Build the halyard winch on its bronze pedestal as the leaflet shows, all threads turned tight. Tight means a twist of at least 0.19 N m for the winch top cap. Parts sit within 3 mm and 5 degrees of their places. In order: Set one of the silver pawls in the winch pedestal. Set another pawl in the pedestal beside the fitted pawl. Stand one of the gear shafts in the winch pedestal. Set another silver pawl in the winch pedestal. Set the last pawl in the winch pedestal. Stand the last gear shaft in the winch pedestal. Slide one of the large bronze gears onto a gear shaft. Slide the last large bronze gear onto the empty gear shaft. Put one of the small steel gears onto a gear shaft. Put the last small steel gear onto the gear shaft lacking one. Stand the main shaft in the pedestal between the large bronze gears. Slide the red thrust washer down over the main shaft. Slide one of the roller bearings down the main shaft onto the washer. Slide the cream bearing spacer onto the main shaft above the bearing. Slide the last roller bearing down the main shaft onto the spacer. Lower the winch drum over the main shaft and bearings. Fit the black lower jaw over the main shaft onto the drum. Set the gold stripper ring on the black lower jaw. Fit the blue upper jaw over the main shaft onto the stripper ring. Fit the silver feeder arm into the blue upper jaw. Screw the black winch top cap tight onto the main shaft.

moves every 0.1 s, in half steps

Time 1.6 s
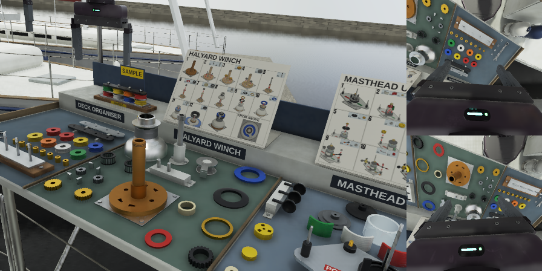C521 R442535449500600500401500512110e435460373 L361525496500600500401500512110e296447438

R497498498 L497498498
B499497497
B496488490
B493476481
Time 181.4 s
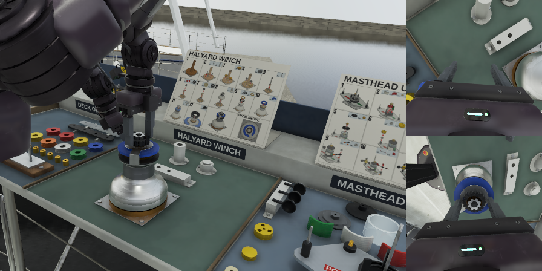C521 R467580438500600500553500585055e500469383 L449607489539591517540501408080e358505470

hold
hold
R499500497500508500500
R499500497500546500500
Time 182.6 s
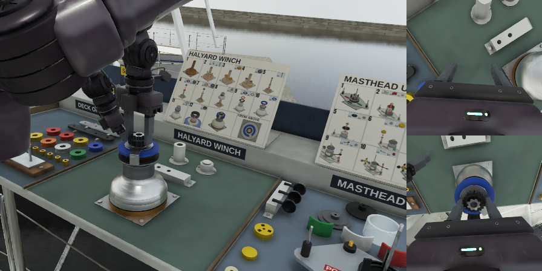C521 R466580438500600500579500439051e508480383 L449607489539591517540500408080e358505470

R504500498500608500500e509522505
R504500498500606500500
R504500498501606498500
R504500498500608500500e506520506
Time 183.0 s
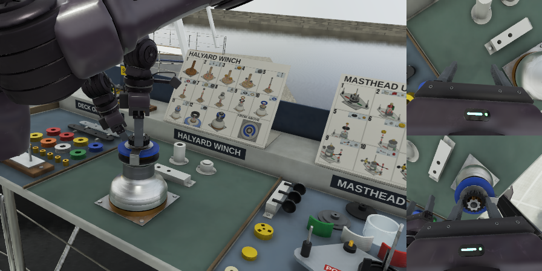C521 R466580438500600500510500401051e511485384 L449607489539591517540500408080e357505470

R505500496500608500500e498500503
R503500495498606499500
R500500496498606499500e500506504
R500500496500608500500e494494503
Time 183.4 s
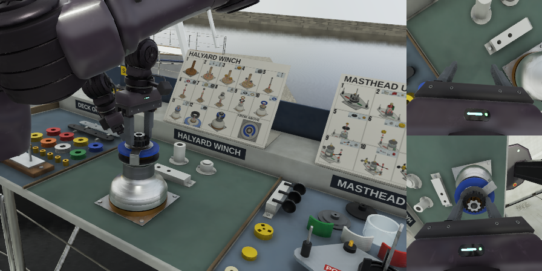C521 R467580438500600500434500424051e511487384 L449607489539591517540501408080e358505470

R500500496500608500500
R500500496500606500500e498502503
R502500497500608500500e495498504
R502500497500608500500
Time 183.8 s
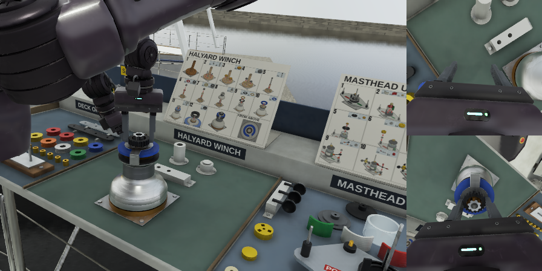C521 R467580438500600500400500496051e511486384 L449607489539591517540500408080e358505470

R502500497500600500512e504516505
R502500497500562500500
R502500497500522500500
hold
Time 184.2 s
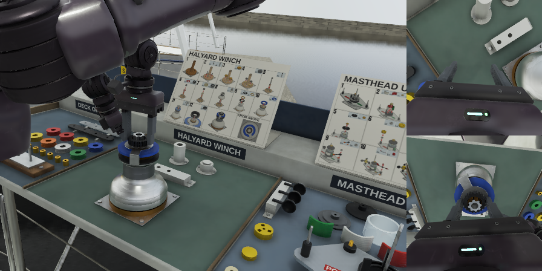C521 R467581438500600500406500534062e512488384 L449607489539591517540501408080e358505470

hold
R499498497
hold
hold
R499498497500454500500
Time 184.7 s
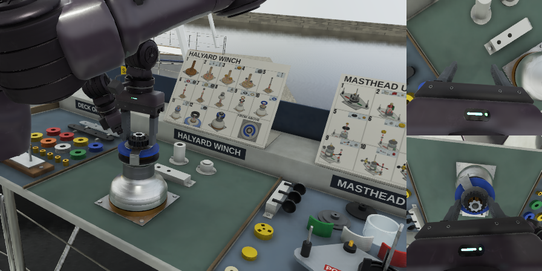C521 R467581438500600500404500529063e512488384 L449607489539591517540501408080e358505470

R499498497500408500500e489484503
R498498499500394500500
R499498497500394500500e487480502
R499500497500392500500
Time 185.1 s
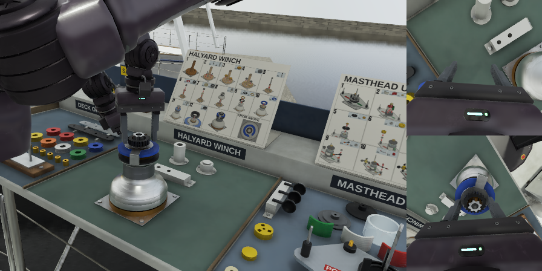C521 R467580438500600500412500452063e510484383 L449607489539591517540501408080e358505470

R498500496500392500500e485478503
R499498497500392500500
R499498497500392500500
R499500497500394500500e483476501
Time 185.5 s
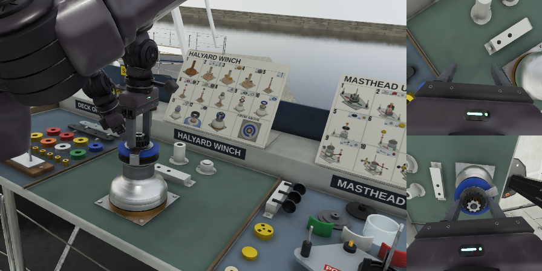C521 R467581438500600500476500403063e507479383 L449607489539591517540501408080e357505470

R499498497500394500500
R499498497500392500500
R499498497502392501500e481478500
R501498498502392501500
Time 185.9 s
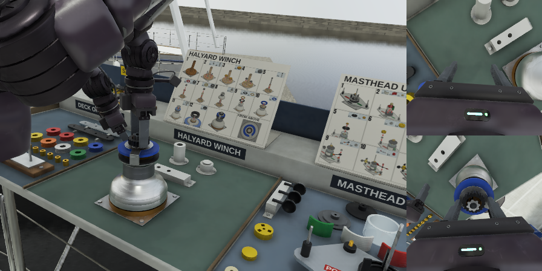C521 R467580438500600500554500416063e503473383 L449607489539591517540501408080e357505470

R499498497500392500500
R499500497500394500500e490494506
R499500497500394500500e498500503
R499498497500392500500e502506504
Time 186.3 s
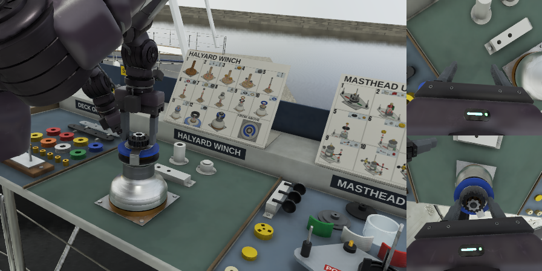C521 R467581438500600500598500482063e501471383 L449607489539591517540501408080e358505470

R499498497500392500500
R501500498502394501500e501504503
R499498497500394500500e501504503
R499498497500392500500e500504504
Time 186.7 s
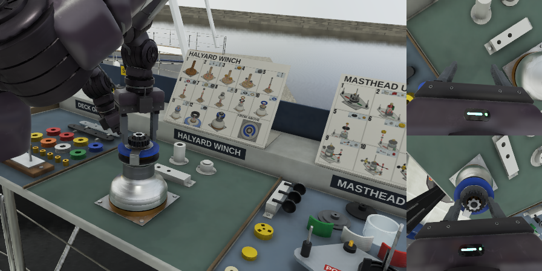C521 R467580438500600500580500560063e501471383 L449607489539591517540501408080e358505470

R499498497500400500500
R499500497500438500500
R499500497500478500500
hold
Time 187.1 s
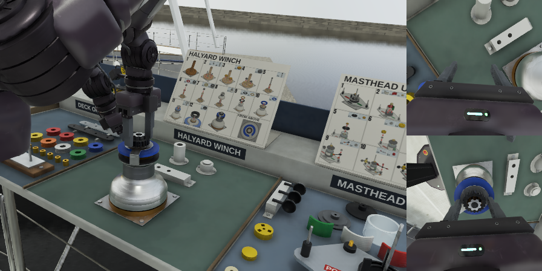C521 R467581438500600500552500586063e500470383 L449607489539591517540501408080e358505470

R501498498500502500478
hold
hold
hold
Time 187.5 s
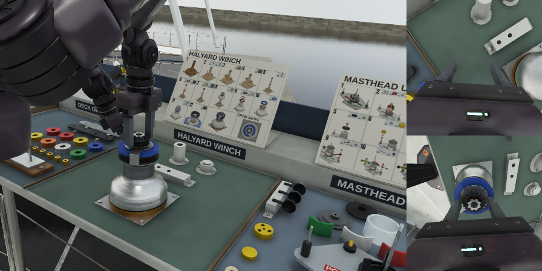C521 R467581438500600500553500585055e500470383 L449607489539591517540501408080e358505470

hold
hold
R499498497500506500500
R499498497500544500500
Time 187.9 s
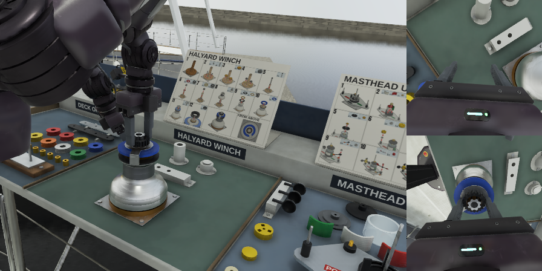C521 R467581438500600499558500582052e500470383 L449607489539591517540501408080e358505470

R499498497502586501500
R499500497502604501500
R499500497500606500500
R501500498500608500500e513524505
